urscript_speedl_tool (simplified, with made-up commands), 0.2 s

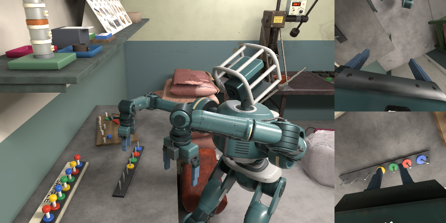R -203 654 1090, -7 100 2, 19 -1 98, 45. L 40 520 691, 0 100 0, 70 0 -72, 110. Base. Camera 752, 0 40 92, 100 0 0

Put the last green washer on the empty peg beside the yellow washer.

right: speedl(in_tool([0.122, 0.192, 0.017, -0.02, 0.22, 0.04]), a=5)
right: rq_move(151)
left: speedl(in_tool([0.000, 0.000, 0.000, 0.00, 0.00, 0.00]), a=5)
left: rq_move(0)
set_base([0.000, 0.000, 0.00])
